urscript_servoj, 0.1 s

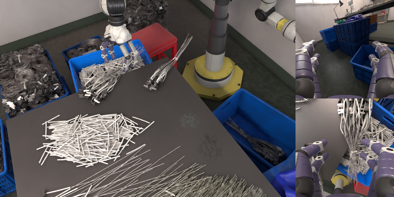R joints 72 45 -48 84 64 -107 140, 847 -531 905, 22 -4 -97, -38 -92 -5, 127, tips 30 -77 235, 29 76 235, -29 77 235, -29 -77 235. L joints -25 -4 50 110 101 -46 -10, 465 716 594, 100 3 -7, 2 -97 -23, 202, tips 29 117 235, 29 -117 234, -29 -117 234, -29 117 234. Torso joints 506. Camera 1919 19 1966, -60 -23 -77, -25 96 -9
servoj([1.2588, 0.7935, -0.8300, 1.4732, 1.1193, -1.8638, 2.4387]) # right
rq_move(94) # right
set_thumb([0.030, -0.077, 0.235]) # right
set_index([0.029, 0.076, 0.235]) # right
set_middle([-0.029, 0.077, 0.235]) # right
set_ring([-0.029, -0.077, 0.235]) # right
servoj([-0.4376, -0.0717, 0.8766, 1.9158, 1.7709, -0.8097, -0.1718]) # left
rq_move(0) # left
set_thumb([0.029, 0.117, 0.235]) # left
set_index([0.029, -0.117, 0.234]) # left
set_middle([-0.029, -0.117, 0.234]) # left
set_ring([-0.029, 0.117, 0.234]) # left
set_torso([0.506])

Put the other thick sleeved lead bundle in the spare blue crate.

servoj([1.2798, 0.7821, -0.8457, 1.3780, 1.0751, -1.8683, 2.4121]) # right
